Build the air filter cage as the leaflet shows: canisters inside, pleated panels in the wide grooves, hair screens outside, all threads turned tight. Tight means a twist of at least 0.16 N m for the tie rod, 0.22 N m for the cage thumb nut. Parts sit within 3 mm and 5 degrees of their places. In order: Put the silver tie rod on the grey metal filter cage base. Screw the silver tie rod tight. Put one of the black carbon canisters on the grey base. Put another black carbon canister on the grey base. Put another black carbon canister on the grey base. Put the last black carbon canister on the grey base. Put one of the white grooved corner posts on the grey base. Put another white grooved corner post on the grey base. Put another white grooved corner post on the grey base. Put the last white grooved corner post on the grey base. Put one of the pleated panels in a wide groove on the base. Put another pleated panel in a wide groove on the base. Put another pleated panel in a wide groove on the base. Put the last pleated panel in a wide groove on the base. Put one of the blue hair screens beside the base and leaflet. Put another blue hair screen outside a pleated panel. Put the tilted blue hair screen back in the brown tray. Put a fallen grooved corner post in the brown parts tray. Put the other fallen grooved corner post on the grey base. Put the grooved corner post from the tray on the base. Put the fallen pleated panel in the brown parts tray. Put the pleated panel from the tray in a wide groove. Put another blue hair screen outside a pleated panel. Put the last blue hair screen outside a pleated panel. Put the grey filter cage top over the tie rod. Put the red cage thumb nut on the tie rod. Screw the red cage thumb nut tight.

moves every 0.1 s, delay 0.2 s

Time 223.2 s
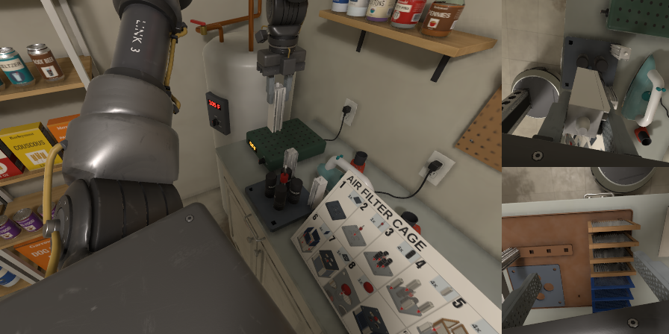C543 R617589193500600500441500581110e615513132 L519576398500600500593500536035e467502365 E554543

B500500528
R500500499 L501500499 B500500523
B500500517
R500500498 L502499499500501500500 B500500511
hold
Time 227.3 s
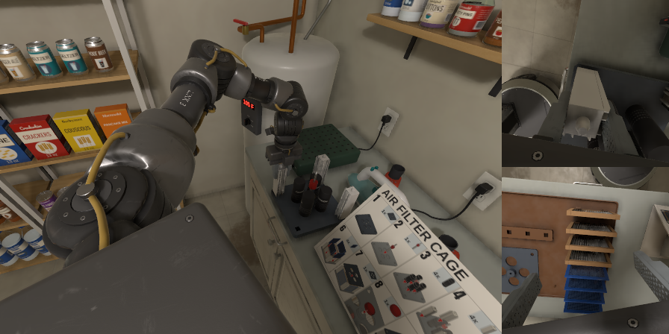C543 R617589193500600500441500581110e615513132 L528648396500600500595500531035e477549379 E554543

hold
hold
hold
L500500501500500500515
hold
hold
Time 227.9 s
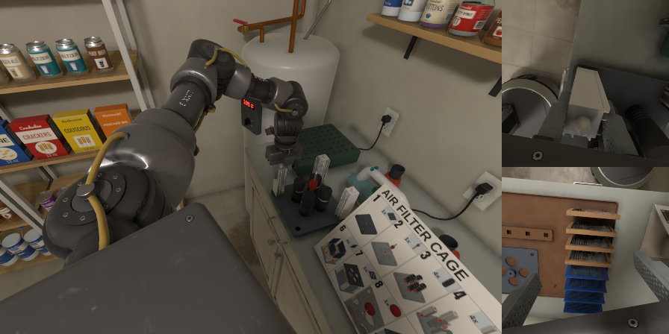C543 R617589193500600500441500581110e615513132 L527648396500600500595500531035e477549379 E554543

hold
L500495499
L500484499
L500470500
L500457500
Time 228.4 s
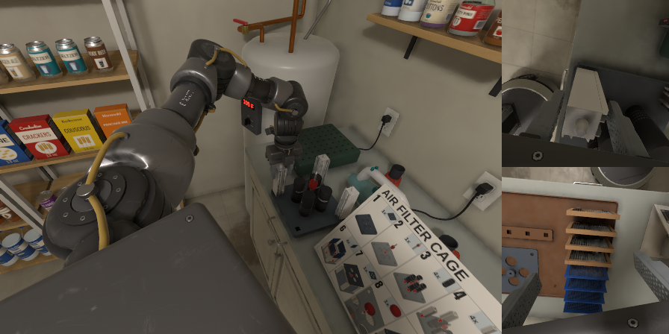C543 R617589193500600500441500581110e615513132 L527647396500600500595500531050e476547379 E554543

L500452500500505500500
L500453500500514500500
L500457499500523500500
L500458499500530500500e497473495
L502459496500533500500e499472494
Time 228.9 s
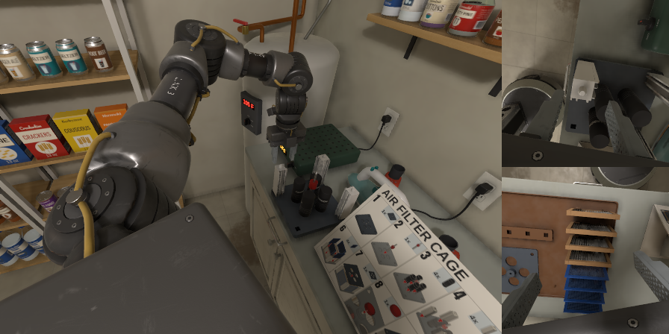C543 R617589193500600500441500581110e615513132 L528625396500600500598500519050e472536378 E554543

L504460491500534500500e501472493
L507464483500534501500e504471491
L511471476500534500500e506472490
L513479472500534500500
L512487472500534500500
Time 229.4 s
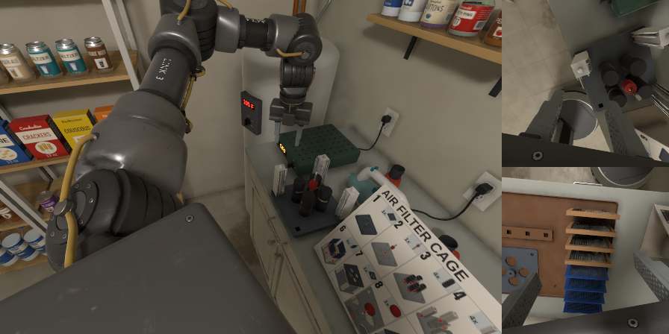C543 R617589193500600500441500581110e615513132 L530606391500600500592500461050e473521374 E554543

L510494477500531500500
L507498485500523500500
L504500491499515500500
hold
L501500498
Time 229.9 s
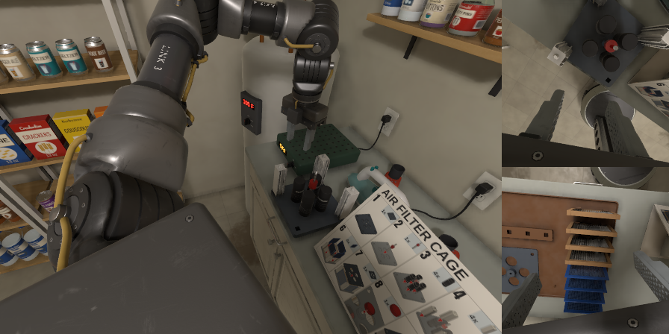C543 R617589193500600500441500581110e615513132 L535601380501600500561500421050e475517372 E554543

L500500500500500500500
L500500500
hold
B500500497
B500500493
B500500487
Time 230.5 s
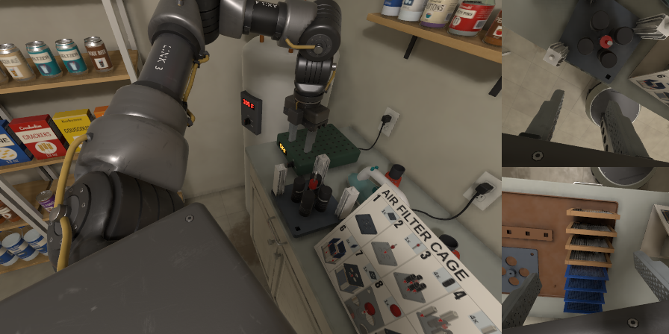C543 R617589193500600500441500581110e615513132 L535601379500600500558500419050e476517372 E554543

B500500481
B500500474
L501499499 B500500469
R500500499 B500500465
R500500499 L501500499 B500500460
